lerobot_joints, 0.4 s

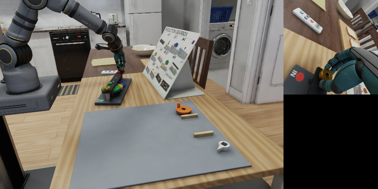R joints 22 28 30 103 30 36 -81, 506 117 79, -1 -1 -100, 49 87 -1, 21, tips 12 22 104, 20 56 105, 5 55 105. Torso joints 471. Base. Camera 443 -945 363, 15 91 -39, 98 -18 -4
{"j1.pos": 21.9, "j2.pos": 28.3, "j3.pos": 29.5, "j4.pos": 102.9, "j5.pos": 30.2, "j6.pos": 35.7, "j7.pos": -80.5, "grip.pos": 25, "thumb_x.pos": 11.9, "thumb_y.pos": 22.2, "thumb_z.pos": 104.4, "index_x.pos": 19.8, "index_y.pos": 55.8, "index_z.pos": 104.6, "middle_x.pos": 4.9, "middle_y.pos": 54.9, "middle_z.pos": 105.2, "t1.pos": 470.7, "forward.pos": 0.0, "left.pos": 0.0, "turn_left.pos": 0.0}

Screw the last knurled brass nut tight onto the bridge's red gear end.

{"j1.pos": -12.7, "j2.pos": 16.0, "j3.pos": -1.0, "j4.pos": 116.7, "j5.pos": 18.5, "j6.pos": 11.2, "j7.pos": -22.8, "grip.pos": 7, "thumb_x.pos": 14.1, "thumb_y.pos": 40.5, "thumb_z.pos": 98.6, "index_x.pos": 18.8, "index_y.pos": 49.2, "index_z.pos": 102.8, "middle_x.pos": 4.7, "middle_y.pos": 47.4, "middle_z.pos": 102.3, "t1.pos": 470.6, "forward.pos": 0.0, "left.pos": 0.2, "turn_left.pos": 0.0}
